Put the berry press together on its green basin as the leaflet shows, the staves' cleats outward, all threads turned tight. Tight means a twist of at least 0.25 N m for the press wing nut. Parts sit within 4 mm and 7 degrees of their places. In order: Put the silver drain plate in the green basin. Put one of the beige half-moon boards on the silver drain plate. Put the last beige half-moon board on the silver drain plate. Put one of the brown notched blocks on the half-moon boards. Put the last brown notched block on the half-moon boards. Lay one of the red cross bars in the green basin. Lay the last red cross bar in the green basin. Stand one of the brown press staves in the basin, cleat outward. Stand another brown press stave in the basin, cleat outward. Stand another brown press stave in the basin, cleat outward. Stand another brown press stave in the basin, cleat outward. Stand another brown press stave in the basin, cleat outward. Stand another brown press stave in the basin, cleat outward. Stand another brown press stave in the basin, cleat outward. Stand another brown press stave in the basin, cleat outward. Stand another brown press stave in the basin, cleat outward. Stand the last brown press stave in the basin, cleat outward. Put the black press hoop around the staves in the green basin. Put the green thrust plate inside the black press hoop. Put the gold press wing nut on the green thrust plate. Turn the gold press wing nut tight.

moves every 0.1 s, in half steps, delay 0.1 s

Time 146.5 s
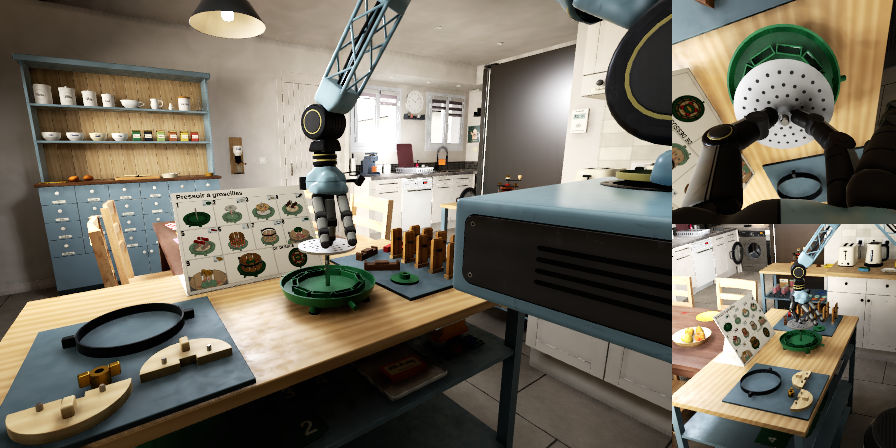C512 R495553460501600499522499402015t500480675i530626655m500519678r470626656e553396409

R500556500
R502556501
R502556501
R501556498e475534518
R500552500
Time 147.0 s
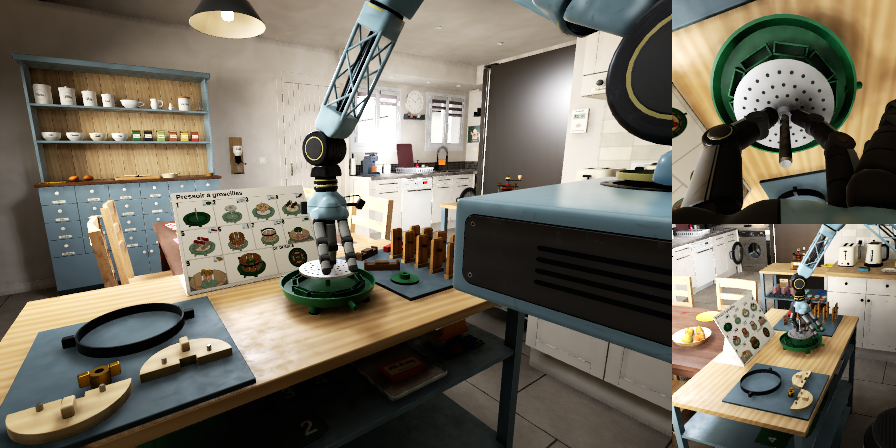C512 R495568460501600499522499402015t500480675i530626655m500519678r470626656e548404416

R500540500
R500524500
R500514500
R500510500
R500506500
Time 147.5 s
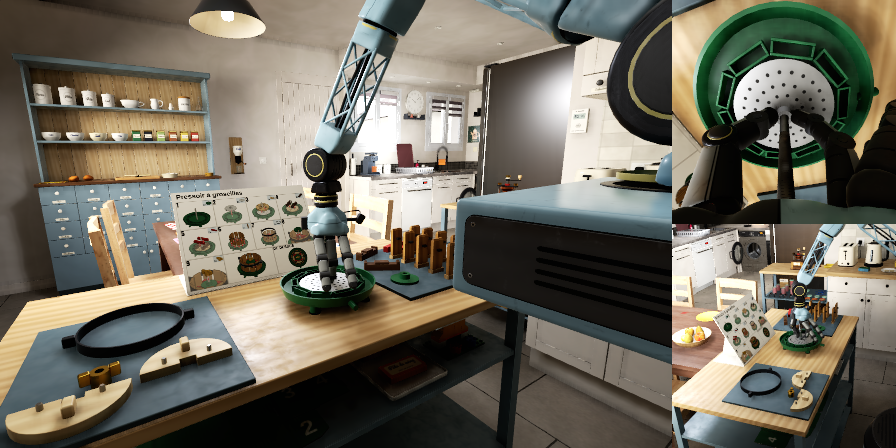C512 R495576460500600499522499402015t500480675i530626655m500519678r470626656e544410419

hold
hold
Rt500515494m500475489
Rt500499500m500499500
Rm500501500
hold
